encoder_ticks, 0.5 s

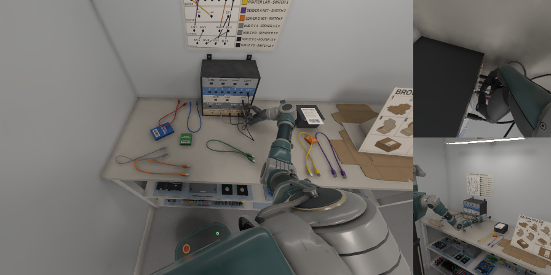R joints 24 25 40 60 64 -92 103, 584 -423 78, 77 62 15, 3 21 -98, 0, tips 16 36 106, 19 55 109, 7 45 64, -10 43 57, -22 42 52. Torso joints 723. Base. Camera 119 -32 634, 53 -21 -82, -37 -93 0
2320,2330,2504,2732,2776,1002,3215,0,16,36,106,19,55,109,7,45,64,-10,43,57,-22,42,52,723,0,0,2048

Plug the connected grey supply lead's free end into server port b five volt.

2335,2364,2407,2790,2657,1000,3315,0,21,61,89,25,30,88,7,45,63,-10,43,55,-22,42,51,723,0,0,2048
